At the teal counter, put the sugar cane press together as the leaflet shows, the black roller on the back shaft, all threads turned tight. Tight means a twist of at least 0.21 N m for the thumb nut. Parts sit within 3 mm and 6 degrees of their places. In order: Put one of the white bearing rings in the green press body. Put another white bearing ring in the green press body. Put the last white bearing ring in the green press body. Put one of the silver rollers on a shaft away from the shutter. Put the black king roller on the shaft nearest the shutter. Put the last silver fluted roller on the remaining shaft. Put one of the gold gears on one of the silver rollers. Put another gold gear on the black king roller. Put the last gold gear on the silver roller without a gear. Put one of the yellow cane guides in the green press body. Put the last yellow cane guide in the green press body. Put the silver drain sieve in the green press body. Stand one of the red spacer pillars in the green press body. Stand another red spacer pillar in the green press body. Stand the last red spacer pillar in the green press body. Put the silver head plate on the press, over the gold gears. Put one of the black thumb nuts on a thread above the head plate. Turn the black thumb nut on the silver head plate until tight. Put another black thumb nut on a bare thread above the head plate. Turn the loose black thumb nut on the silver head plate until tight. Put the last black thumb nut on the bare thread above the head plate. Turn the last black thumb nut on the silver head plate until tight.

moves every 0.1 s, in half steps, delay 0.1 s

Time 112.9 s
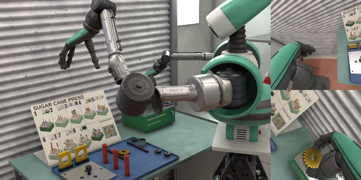C515 R511618697500600500410500545048t516513624i524576625m506576625r490543556l478542551e615573666 L450550533501600499595499468096t515512623i521394624m504394625r487393622l472396602e497558467

R490484614502526500500
R490484614502526500500
R490486614502526500500
R490494603504524499500
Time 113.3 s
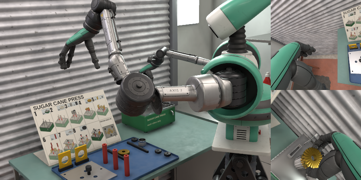C515 R509616720500600499420501560048t516513624i524576625m506576625r490543556l478542551e601582665 L450550533501600499595499468096t515512623i521394624m504394625r487393622l472396602e497559467

R491506587504522499500
R494510558504514499500
R497506527
R499500506504502499500
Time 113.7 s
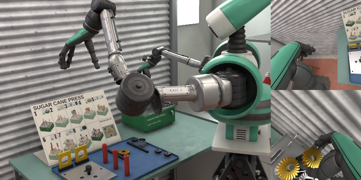C515 R508618733500600500426500568048t516513624i524576625m506576625r490543556l478542551e590583664 L450550533501600499595499468096t515512623i521394624m504394625r487393622l472396602e497559467

hold
hold
hold
hold
R502504502499500504500t501527495i498487497m500487497
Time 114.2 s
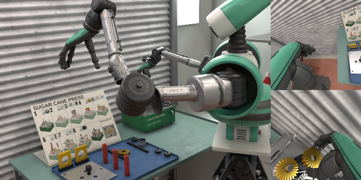C515 R508618733501600501427500568048t516513624i524576625m506576625r490543556l478542551e590583664 L450550533501600499595499468096t515512623i521394624m504394625r487393622l472396602e497559467

R507508503495502507500
R507512503
R504510501498500502500
R502510498
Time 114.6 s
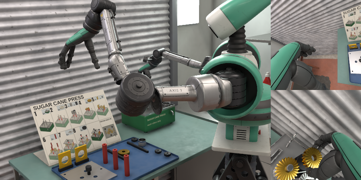C515 R509620733498600499427499569048t515513624i524576625m506576626r490543556l478542551e591584664 L450550533501600499595499468096t515512623i521394624m504394625r487393622l472396602e497559467

R500512498
R500520498
R500526500
R500528500
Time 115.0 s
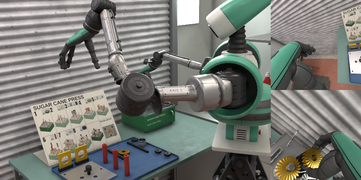C515 R509624733497600499427499568048t515513624i524576625m506576626r490543556l478542551e592585663 L450550533501600499595499468096t515512623i521394624m504394625r487393622l472396602e497559467

R500524500
R502522500
R502518500
R500510500
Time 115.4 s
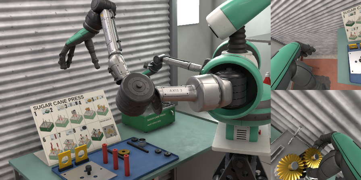C515 R509629733497600499427499568048t515513624i524576625m506576626r490543556l478542551e592587663 L450550533501600499595499468096t515512623i521394624m504394625r487393622l472396602e497559467

hold
hold
Rt501514498i499494499m500493498
Rt500499500i500499500m500499500
Ri500501500m500501500
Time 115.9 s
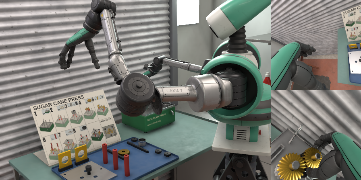C515 R509630733497600499427499568050t515511624i524576625m506576626r490543556l478542551e591587662 L450550533501600499595499468096t515512623i521394624m504394625r487393622l472396602e497559467

Rt500499500i500502500m500502500
Rt500499500i500502500m500502500
Rt500498500i500503500m500503500
Rt500494500i500507500m500508500r500498504l500498503
Rt500496500i500507500r500499503l500499503
Rt500499500r500498507l501498506
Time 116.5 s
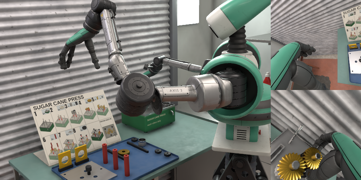C515 R509630733497600499427499568060t515507624i524582625m506583626r490542558l478541552e592587662 L450550533501600499595499468096t515512623i521394624m504394625r487393622l472396602e497559467

Rr500500504l500500504
Rr500500504
R502498500r500500502l500500502
Rr500500502
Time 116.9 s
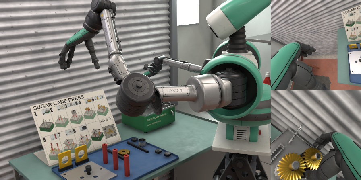C515 R509630733497600499427499568063t515507624i524585625m507586626r490542563l478540557e592587662 L450550533501600499595499468096t515512623i521394624m504394625r487393622l472396602e497559467

R500498500
R500486500r500500502l501500501
R500466498r500499501
R498442488r500499501l500499501
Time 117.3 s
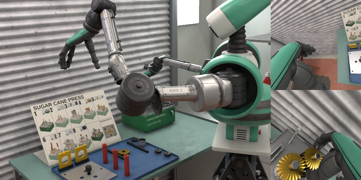C515 R509628733497600499427499568063t515507624i524585625m507586626r490541565l479540558e592586663 L450550533501600499595499468096t515512623i521394624m504394625r487393622l472396602e497559467

R490428467r500499501l500499501
R483438440i500501500
R476470413
R472504397m500501500e531506501
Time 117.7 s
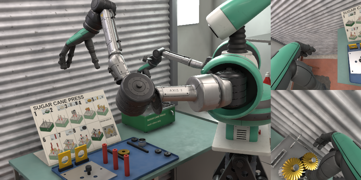C515 R506616725497600499427499568063t515507624i524586625m506586626r490540566l478539560e596584664 L450550533501600499595499468096t515512623i521394624m504394625r487393622l472396602e497559467

R469524394e524506500
R469530394500500498500t500499500
R469534394
R469534394i500501500
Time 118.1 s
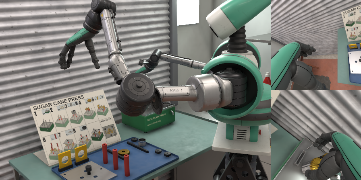C515 R501619706498600500427498569064t515507624i524586625m507587626r490540566l478539560e600586664 L450550533501600499595499468096t515512623i521394624m504394625r487393622l472396602e497558467

R469538396
R470540398m500501500
R470544398
R470546400500500498500t500499500
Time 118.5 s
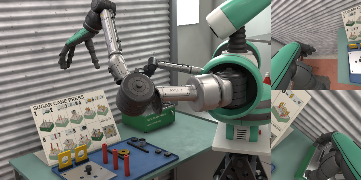C515 R494628683498600500427499569065t515507624i524587625m507587626r490540566l478539560e597593661 L450550533501600499595499468096t515512623i521394624m504394625r487393622l472396602e497559467

R470550402
R471552404i500501500
R471554404
R473556403m500501500
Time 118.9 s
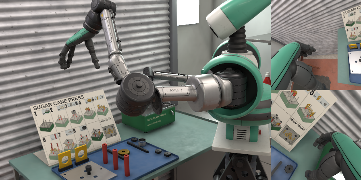C515 R489637665499600499427499569066t515506624i524587625m507587626r490540566l478539560e592599657 L450550533501600499595499468096t515512623i521394624m504394625r487393622l472396602e497559467

R473556405
R473560407t500499500
R471560408e460534458
R472562410502500500500i500501500m500501500e460532456
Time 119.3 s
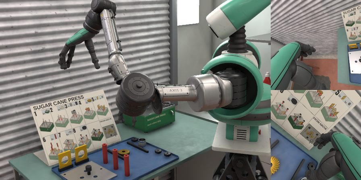C515 R483650643499600499427500569067t515506624i524588625m507588626r490540566l478539560e583610647 L450550533501600499595499468096t515512623i521394624m504394625r487393622l472396602e497558467

R472562412
R479570427500500498500
R485576450
R493562475500500500500
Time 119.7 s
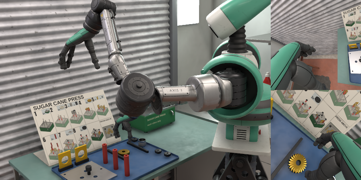C515 R478664627500600500427500569069t515505624i524589625m507589626r490540566l478539560e577616638 L450550533501600499595499468096t515512623i521394624m504394625r487393622l472396602e497559467

R499532492
R502508500
hold
hold
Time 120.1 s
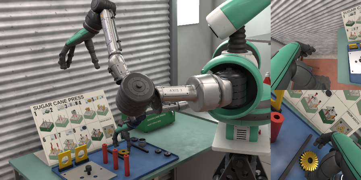C515 R477670625500600500427500568069t515505624i524589625m507589626r490540566l478539560e577617636 L450550533501600499595499468096t515512623i521394624m504394625r487393622l472396602e497559467

R502512500
R504524499t500503500i499497500m500497500
R506530499t500506500i499494500m500495500
R504526499
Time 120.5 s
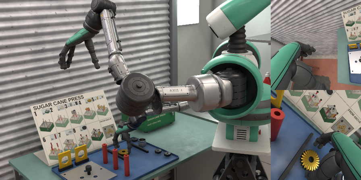C515 R478673625500600500427500568066t515506624i524587625m507588626r490540566l478539560e577618635 L450550533501600499595499468096t515512623i521394624m504394625r487393622l472396602e497559467

R500516500t500505500i500495500m500495500
Rt500504500i500495500m500495500
Rt500504500i500495500m500495500
Rt500499500i500495500m500495500
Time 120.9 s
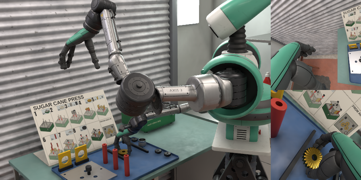C515 R478676625500600500427500568054t515512624i523580625m507581626r490540566l478539560e577618635 L450550533501600499595499468096t515512623i521394624m504394625r487393622l472396602e497559467

Rt500499500i500495500m500494500
Ri501500500m500494500
Rt500506500i500498500m500497499r500500499
Rt501518498i499494499m500494498r500500497l500500498
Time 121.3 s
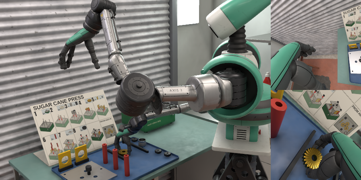C515 R478676625500600500427500568051t515511624i524578625m507577626r490540566l478539560e577618635 L450550533501600499595499468096t515512623i521394624m504394625r487393622l472396602e497559467

Rt502527495i499489498m499490496l501500497
Rt502527495i499488498m499488496r500500497
Rt502527495i499486498m499486496r500500497l501501497
R500488500r500500497
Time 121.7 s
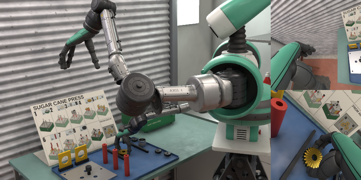C515 R478676625500600500427500568047t515514624i524577625m506577625r490540562l479539556e577618635 L450550533501600499595499468096t515512623i521394624m504394625r487393622l472396602e497559467

R502468502r500500497l501501498
R507446517500502500500r500500497l500500498e507482525
R517428540500506500500
R527422562500508500500r500501497l500500498
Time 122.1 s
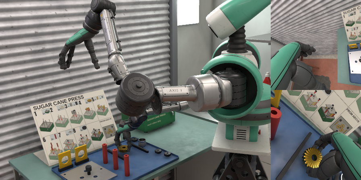C515 R479667628500600500428500570047t515514624i524576625m506576625r491540559l479540554e579616639 L450550533501600499595499468096t515512623i521394624m504394625r487393622l472396602e497558467

R533424573500510500500
R534426579500512500500
R534426579500512498500r499501499l500501499
R534426579500510498500
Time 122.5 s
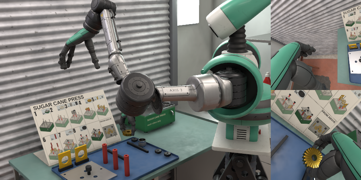C515 R486653644499600500434500575047t515514624i524576625m506576625r490541557l479540552e586610648 L450550533501600499595499468096t515512623i521394624m504394625r487393622l472396602e497558467

R534426577500510500500e530458541
R534428579500512500500r500501499l500501499
R537428583500512500500
R537432585500512500500
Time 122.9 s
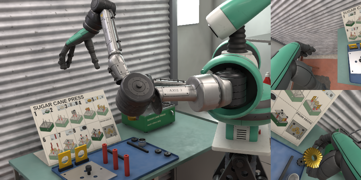C515 R493638660499600500440500580047t515514624i524576625m506576625r490542556l478542551e592602655 L450550533501600499595499468096t515512623i521394624m504394625r487393622l472396602e497559467

R538438587502512500500
R538442587502514498500
R540446590500514498500
R541450592500514500500
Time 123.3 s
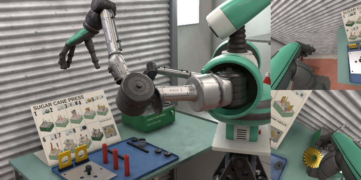C515 R501627678500600500447500585047t515514624i524576625m506576625r490542556l478542551e598594660 L450550533501600499595499468096t515512623i521394624m504394625r487393622l472396602e497559467

R541456594500514500500e530458519
R541462596502514500500
R544468600502514500500
R544476600500514500500t501527494m501488497r500501500
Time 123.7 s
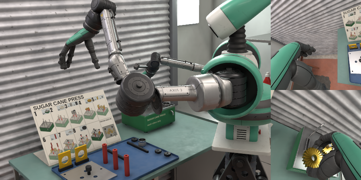C515 R509619698500600501456499590047t515514624i524576625m506576625r490542556l478542551e604587663 L450550533501600499595499468096t515512623i521394624m504394625r487393622l472396602e497558467

R545478602500516500500
R544480600500514500500
R544482600502514500500
R541490592502514500500
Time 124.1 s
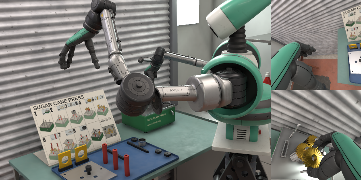C515 R518615718500600500465500594047t514514624i524577626m507577625r490543556l478542551e605583664 L450550533501600499595499468096t515512623i521394624m504394625r487393622l472396602e497559467

R534504577502512500500
R521510551502508500500
R510506523
hold
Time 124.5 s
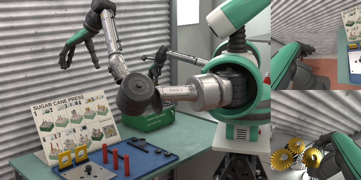C515 R523617730500600500471500596047t514515624i524577626m507577625r490543556l478542551e604583665 L450550533501600499595499468096t515512623i521394624m504394625r487393622l472396602e497559467

hold
Rt503527494i498486497
hold
hold
